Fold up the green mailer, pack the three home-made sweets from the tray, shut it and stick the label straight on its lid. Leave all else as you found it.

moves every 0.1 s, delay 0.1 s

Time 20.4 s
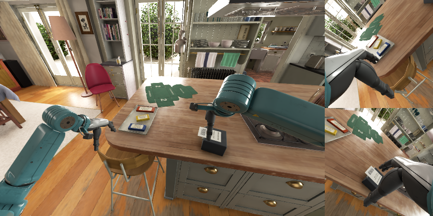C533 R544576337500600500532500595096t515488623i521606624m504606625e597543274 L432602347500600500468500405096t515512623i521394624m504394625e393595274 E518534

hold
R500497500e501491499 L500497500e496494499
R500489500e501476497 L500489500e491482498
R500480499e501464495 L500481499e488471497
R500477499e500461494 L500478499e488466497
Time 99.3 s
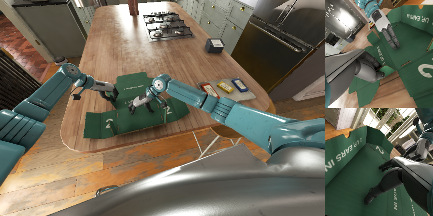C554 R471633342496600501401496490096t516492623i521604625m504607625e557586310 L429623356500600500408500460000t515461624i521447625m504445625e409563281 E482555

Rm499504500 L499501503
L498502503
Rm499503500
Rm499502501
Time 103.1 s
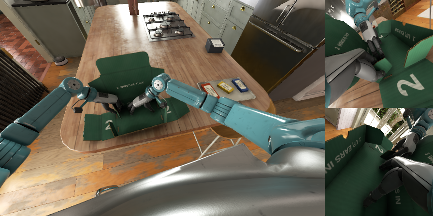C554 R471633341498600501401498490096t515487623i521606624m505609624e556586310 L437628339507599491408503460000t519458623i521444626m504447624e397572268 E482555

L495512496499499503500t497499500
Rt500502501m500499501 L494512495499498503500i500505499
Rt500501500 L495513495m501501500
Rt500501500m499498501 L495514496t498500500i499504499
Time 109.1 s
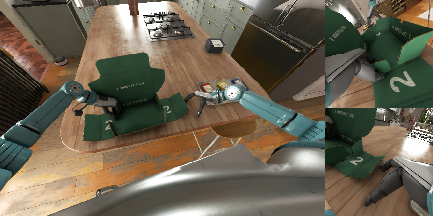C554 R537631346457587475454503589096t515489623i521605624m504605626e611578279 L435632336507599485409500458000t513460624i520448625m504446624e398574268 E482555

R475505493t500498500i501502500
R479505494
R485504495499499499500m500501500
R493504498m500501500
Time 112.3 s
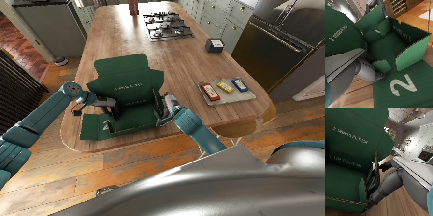C554 R499617336464589528502470595096t511485622i521605624m504607625e570608258 L434632336508599486410501457000t513461624i520448625m504448623e397574267 E482555

Rt523503501
R494501502t522504501
Rt521505501
Rt522506501
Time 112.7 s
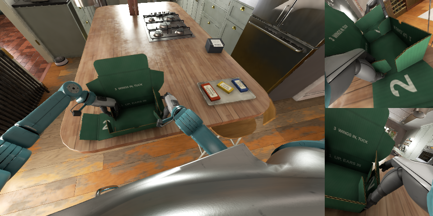C554 R499617336464589528501471596096t513485622i522607624m504607625e570608258 L434632336508599486410501457000t513461624i520448625m504448623e397574267 E482555

Ri500502499
Rt522507501
Ri501502499
Rt522508501
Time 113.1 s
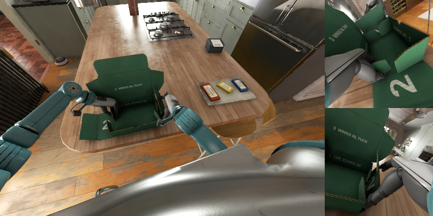C554 R499617336464589528501471596096t514485622i521606624m504607625e570608258 L433632336508599486410501457000t513461624i520448625m504448623e397574267 E482555

R495501501499501502500
R499502499499496502500t523508501
R503502498498492502500t521508501
R507502498498490502500t517507501i502501500
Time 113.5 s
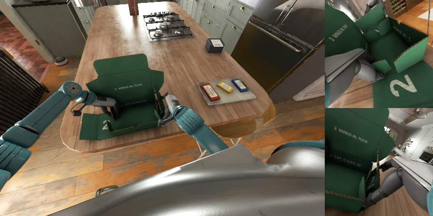C554 R500617336463589527497470595096t521488623i520608623m504607625e576607259 L434632336508599486410501457000t513461624i520448625m504448623e398574267 E482555

R510502494498491502500t511505501
R516504487498496503500t505503501i503497501
R517506480499503502500t503501500i502496502
R509506477500511501500t488497500i501495502
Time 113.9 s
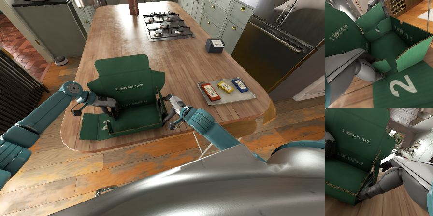C554 R506618331458588522490471595096t534493624i522609623m504607625e585604254 L434632336508599485409501458000t513461624i520448625m504448623e398574267 E482555

R499504480502515500500t483495499i501495502
R492501489502515499500t485495499i500495502
R488500497501513499500t491497499i500495502e464507482
R486500500500513498500i500495502e469507495
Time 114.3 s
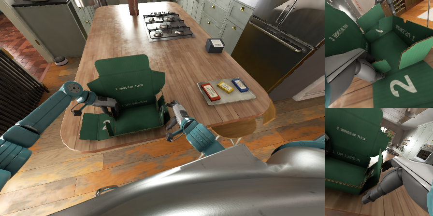C554 R505619325463587532508469595096t518488623i522607624m504607625e572607240 L434632336508599485409501458000t513461624i520448625m504447623e398574268 E482555

R488500500501511498500e477505501
hold
Ri500496501
hold
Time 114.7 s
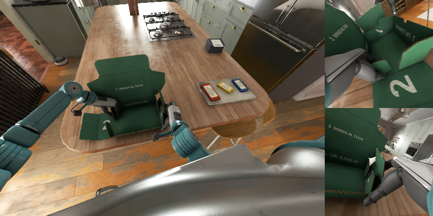C554 R502619325469587537520467592096t515488623i522606624m504607625e567608240 L434632336508599485409501458000t513461624i520448625m504448623e398574268 E482555

R498501502
Ri499496501
Re504500506
Re510500514
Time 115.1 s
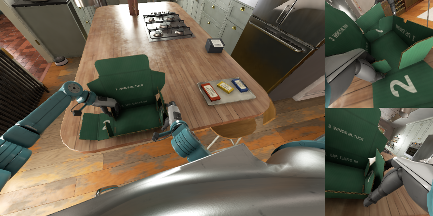C554 R502618325469587537519468593096t514487623i521605624m504607625e567608241 L434632336508599485409501458000t513461624i520448625m504448623e398574268 E482555

Ri500497501e513501519
R496501500498502498500t502500500e503502518
R492500497497505496500e489504516
R488500498497509496500t502500500e478505515
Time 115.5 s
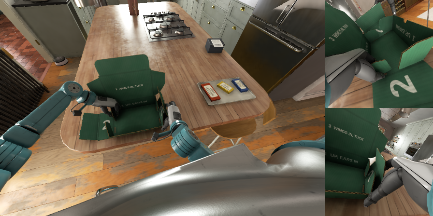C554 R501618324471588537520468593096t514488623i521606624m504607625e568609248 L434633336508599485409501458000t513461624i520448625m504448623e398574267 E482555

R486500502497512498500i500495501e472505516
R487500507498509501500i500493502e480503520
R488500511498502502500i501492502e494501525
R491501514499495502500i501490503e505499525
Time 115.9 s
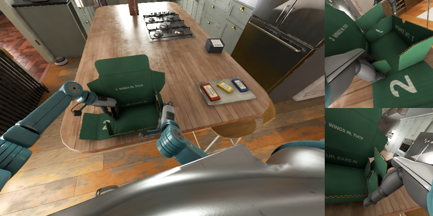C554 R497618325477590538532470590096t515488623i520605624m504607625e561610256 L434632336508599486409501458000t513461624i520448625m504447623e398574268 E482555

R492501516499490502500i501490503e511497520
R494502515499489502500i501490503e512497511
R496503514499489502500i501493502e512497507
R498504510499492502500i500497500e510499505
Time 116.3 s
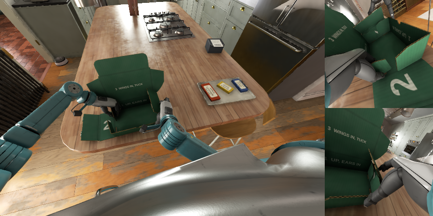C554 R494617330470588536521470593096t514488623i521595627m504607625e566609262 L434633336509599486410502457000t514461624i520448625m504447623e398574268 E482555

R499505507498496501500i500500499e505500503
Rt503501500i500502499
Ri499500500
Rt503501500i499500501
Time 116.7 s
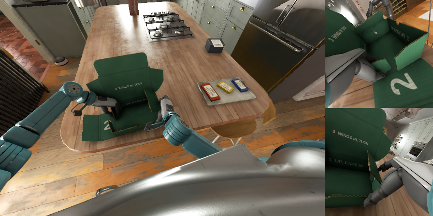C554 R494616331467588534517470594096t514487623i522594626m504607625e568609262 L435632336509599486410502457000t514461624i520448625m504447623e398574267 E482555

Ri499499501
Rt502501500
Rt502502500i500502499
Rt502503500i500503499
Rt503504501
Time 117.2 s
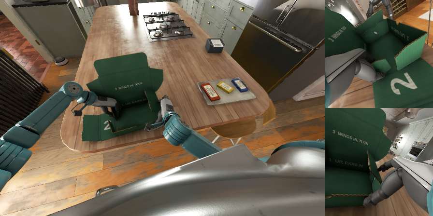C554 R494616332467588534517470594096t516489622i521594627m504607625e568609262 L435632336509599486410502457000t514461624i520448625m504447623e398574268 E482555

Rt504504501i499500500
hold
Rt502503501
Ri500499501
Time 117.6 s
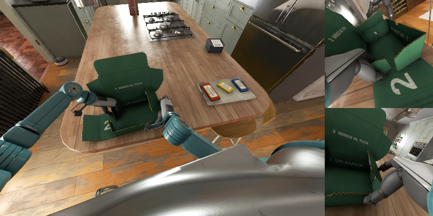C554 R494616331467588534517470594095t517492623i520596626m504607625e568609262 L435632336509599486410502457000t514461624i520448625m504447623e398574267 E482555

hold
Ri500499500
Rt501501500i500501499
Ri500502499
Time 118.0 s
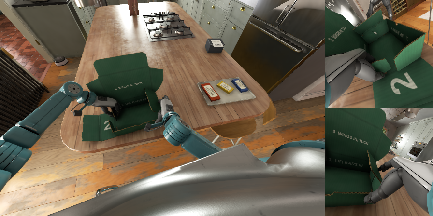C554 R494616331467588534517470594094t517493623i520596627m504607625e568609262 L435632336509599486410502457000t514461624i520448625m504447623e398574267 E482555

Ri500502499
R499503503
Rt501500500
Ri501500501
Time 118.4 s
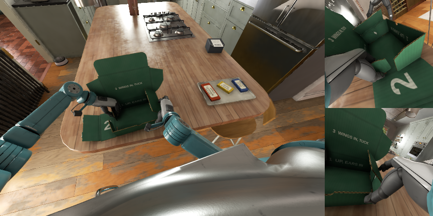C554 R494617331467588534517470594094t516493623i520598625m504607625e568609262 L435632336509599486410502457000t514461624i520448625m504447623e398574267 E482555

Ri501498501
hold
Ri500498500
Rt500501500
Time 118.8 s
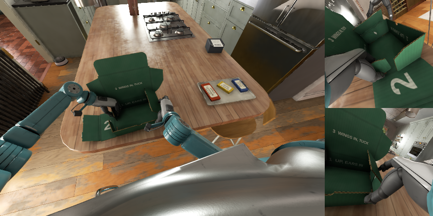C554 R494617331467588534517470594094t516493623i521597626m504607625e568609262 L435632336509599486410502457000t514461624i520448625m504447623e398574267 E482555

hold
Ri500498501
hold
Rt501500500i499497501
hold
Ri499496501
Ri499497501
Ri500498500
Ri500499500
Ri500500499
Ri500499500
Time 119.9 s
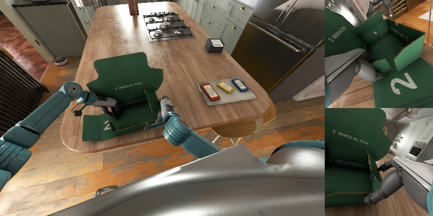C554 R494616331467588534517470594094t516493623i521596626m504607625e568609262 L435632336509599486410502457000t514461624i520448625m504447623e398574267 E482555

Ri500498501
Ri500497501
hold
Ri499500500
Ri499500500
Rt502500500
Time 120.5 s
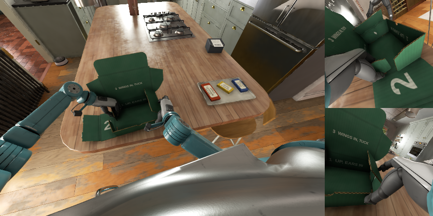C554 R494616331467588534517470594094t516493623i521596627m504607625e568609262 L435632336509599486410502457000t514461624i520448625m504447623e398574267 E482555

Ri500500499
hold
Ri500499500
Ri500497501
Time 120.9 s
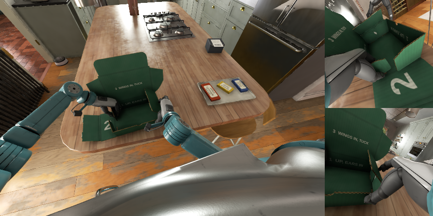C554 R494617331467588534517470594095t516493623i520598625m504607625e568609262 L435632336509599486410502457000t514461624i520448625m504447623e398574267 E482555

Ri500496502
hold
Rt502501500i500496501
Ri500499500
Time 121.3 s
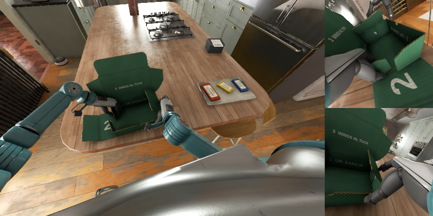C554 R494616331467588534517470594094t516492623i521596627m504607625e568609262 L435632336509599486410502457000t514461624i520448625m504447623e398574267 E482555

Ri500500499
Rt502500500i500501500
Ri500499500
Rt502500500i500497501
Ri500499500
hold
Ri500500499
Ri500500499
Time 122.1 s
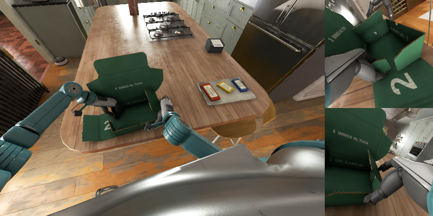C554 R494617331467588534517470594095t517492623i521597626m504607625e568609262 L435632336509599486410502457000t514461624i520448625m504447623e398574267 E482555

R494503503499504499500i500499500
R488501502499509498500e474503503
R481500500499509497500i500497501e472502510
R477501498500505497500i501496501e478499515
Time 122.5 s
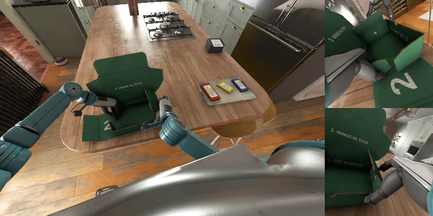C554 R492617332470589536522470593095t516493623i520598625m504607625e563609263 L434632336509599486410502457000t514461624i520448625m504447623e397574267 E482555

R476501496500502498500t505500500i502495502e482498517
R476501496498500498500i503493502e481499514
R477502497495500497500e476499508
R479504499491501497500i504490502e472498504
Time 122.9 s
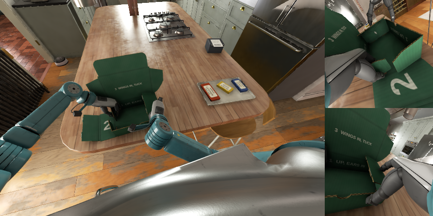C554 R485617330477590537527469591095t511493622i517599625m504607625e553609269 L434632336509599486410502457000t514461624i520448625m504448623e397574267 E482555

R483506500489499497500i504490503e477498505
R488508501487495497500i504491502m501495501
R494509503487491496500i503496501m501492502
R499509505486489496500i500512497m500491502
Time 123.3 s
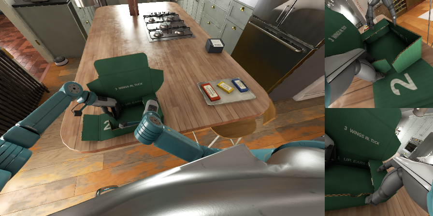C554 R481618329481595524522481596093t515493623i522589628m505612624e547608272 L435632336509599486410502457000t514461624i520448625m504447623e398574268 E482555

R502509507487487495500i499516496m499491502
R504508508488486494500i499514497m499493502
R504507507491490495500
R503504505m498498501
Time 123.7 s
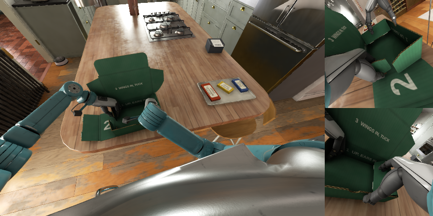C554 R482620330486599506503495600096t520492623i522604625m505603626e548607277 L435632336509599485410502457000t514461624i520448625m504447623e398574267 E482555

Rt498501501m498500501
Rt497501500m498501500
R501502503499500500500m498502500
Rm498503499
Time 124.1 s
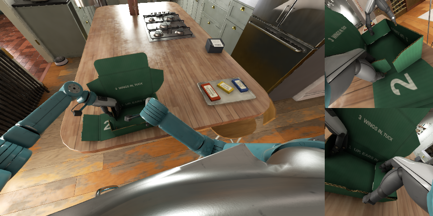C554 R482620330487599503501497600096t519492623i522605624m504603626e548606277 L435632336509599485410502457000t514461624i520448625m504447623e398574267 E482555

Rt498502500m499503499
Rt498501500m499504499
Rt497501500
Rm499504500
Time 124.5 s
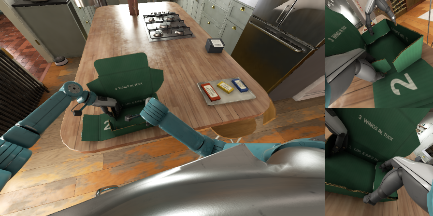C554 R482620330487599503501497600096t518492622i522605624m504604625e548606277 L435632336509599485410502457000t514461624i520448625m504447623e398574267 E482555

hold
hold
hold
Rt498501500m500503499
hold
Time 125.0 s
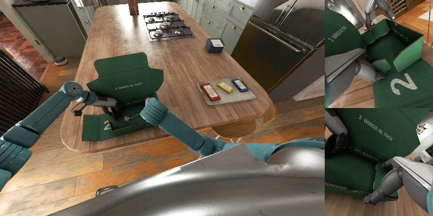C554 R482620330487599503501497600096t517492622i522605624m504606626e548606277 L435632336509599485410502457000t514461624i520448625m504447623e398574267 E482555

Rm500503499
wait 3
Rm499502500
hold
Rm498502500
hold
Rt498501501
hold
hold
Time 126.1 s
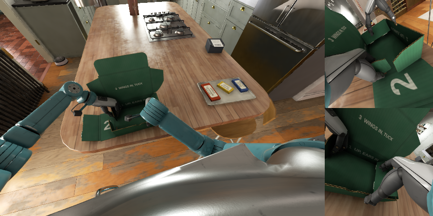C554 R482620330487599503501497600096t515492623i522605624m504607625e548606277 L435632336509599485410502457000t514461624i520448625m504447623e398574267 E482555

Rt499502500
hold
R503502504498497499500m499501500
R506502505496490497500e511496512
R508501506494484497500m499501500e520492525
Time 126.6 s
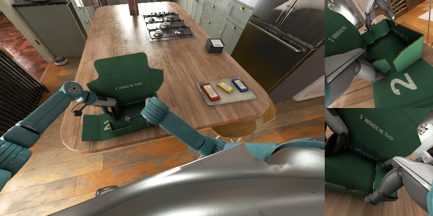C554 R483621330488599501497499600096t515493623i522605624m504607625e548606278 L435632336509599485410502457000t514461624i520448625m504447623e398574268 E482555

R508500507493482497500t500498501e525487533
R508500508492482496500t500496501e522485532
R508500510492482496500t501496500e516486525
R508499511492482496500t501497500
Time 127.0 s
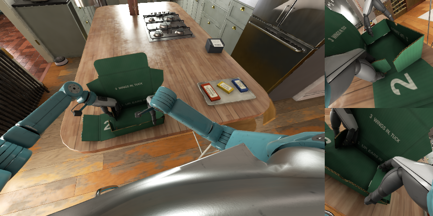C554 R486620332495599488469510595096t515489623i522605624m504606625e559601291 L435633336509599485410502457000t514461624i520448625m504447623e398574267 E482555

R507498512492482495500
R506497512492483494500t499500500m499500500
R505497512493483494500
R505498512493483494500t498503501i499496501
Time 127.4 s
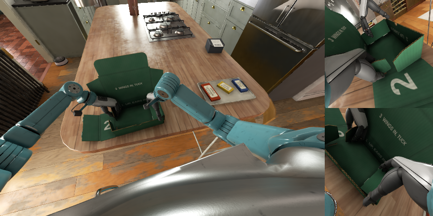C554 R489619335507597478448522582096t516488623i522605624m504606625e559596299 L435633336509599485410502457000t514461624i520448625m504447623e398574267 E482555

R504499511494483493500t499507502i499494502m500499500
R503500510495482493500t500509502i499492502m500498500
R503501510497482494500t500510502i500492501m499496500
R503503509499482496500t500509502i500493501m499496501
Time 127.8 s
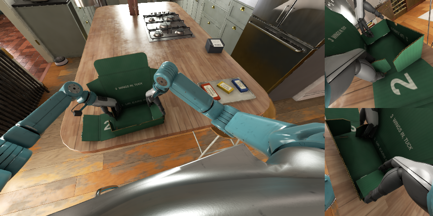C554 R491618338520595475433532567091t515495625i521598626m505604625e558592304 L435633336509599485410502457000t514461624i520448625m504447623e398574267 E482555

R503504508501482498500t500508501i500494500m499495500
R503505507505484500500t500507501i500495500m499496500
R503507505509486502500t500506500i500495500m499497500
R503508504511488504500t500506500i500495500m499496500
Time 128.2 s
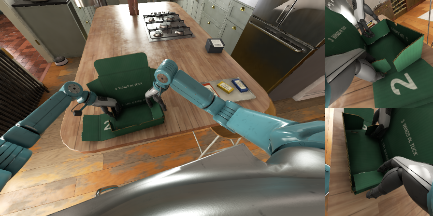C554 R493619340527596488418529549073t515506627i521589627m505599625e561589307 L435633336509599485410502457000t514461624i520448625m504447623e398574267 E482555

R502509504511489505500t500507500i500495500m499496501
R502509504512489505500t500507499i500495499m499495500
R502508504512489505500t500507499i500495499m499495500
R501508504512488505500t500505499i500496500m499495500
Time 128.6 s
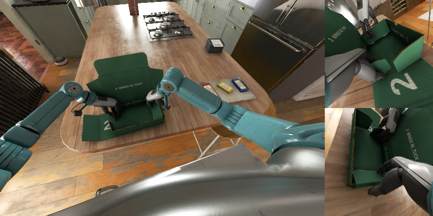C554 R493622342520598509409515538059t516514626i521583626m505594625e569591303 L435633336509599485410502457000t514461624i520448625m504447623e398574267 E482555

R501508505512488505500t500497499i500501500m499498500
R501508505512489505500t500489500i500506500m500502500
R501508505512489505500t500494499i500503499m500491500
R500508506512489505500t500500499i500501499m500494500
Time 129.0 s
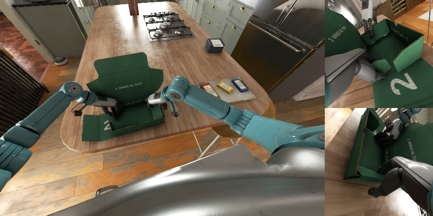C554 R493625344510595529403503523064t515509625i521583626m504591625e576592299 L435633336509599485410502457000t514461624i520448625m504447623e398574268 E482555

R500508505511489505500i500501500m500489500
R500507505511489505500t500503500m500502500
R500507505512488505500t500504500
R499507505512488505500
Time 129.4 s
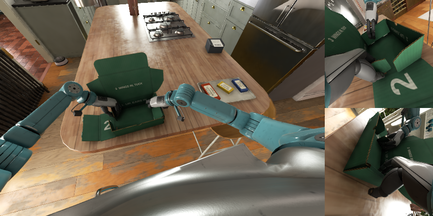C554 R493627346496589546400493506058t516513625i521584626m504588625e583591296 L435633336509599485410502457000t514461624i520448625m504448623e398574267 E482555

R499507505512489505500t499504500
R499507506512489505500t499504500
R499507505512488505500t500504500
R499506505509491504500t500503500
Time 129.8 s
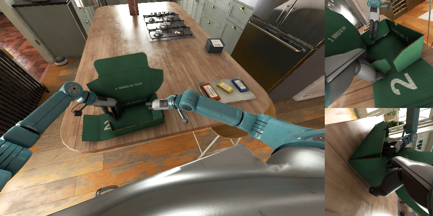C554 R492628348483580557401487490055t515517625i521584626m504589625e587590295 L435633336509599485410502457000t514461624i520448625m504447623e398574268 E482555

R498505504t500503500
R497504503t500503500
Rt500503500
Rt500503500
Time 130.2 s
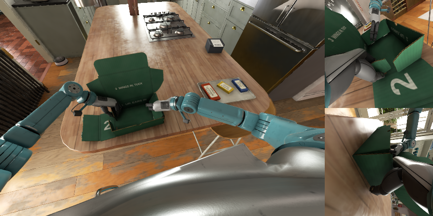C554 R491629348478576561403485483051t515521625i521584626m504589625e589588295 L435633336509599485410502457000t514461624i520448625m504448623e398574267 E482555

R499501502t500503500
Rt500501499i500499500m500499500
Rt501509498i500493500m500496500
Rt501518495i500486499m500492499
Rt502524493i500482498m500491499
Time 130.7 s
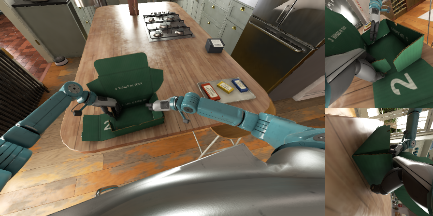C554 R491629348478576561403485483037t516530623i521580626m504585625e589588295 L435633336509599485410502457000t514461624i520448625m504447623e398574267 E482555

Rm500493499
Rt502520493i499484497m500491499
Rt502519493i499487497m500492499
R496499500500499501500t502517494
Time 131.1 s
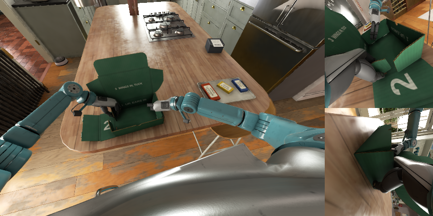C554 R492630349479577561402486484017t516538621i521566624m504575624e589588295 L434633336509599485410502457000t514461624i520448625m504448623e398574267 E482555

Rt502514496i500495499m500496500
Rt501508499i501500500m500500501
Rt501503500i500503501m500502501
R495500503i500503500m500503500
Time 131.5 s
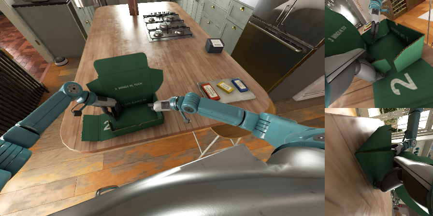C554 R492630348478576561402486483018t516537623i521567625m504573624e589588295 L434633336509599485410502457000t514461624i520448625m504448623e398574267 E482555

R497503508t500503499m500503500
R498503509
R498503506500499500500t501506498
Rt501510497i500494499m500498500
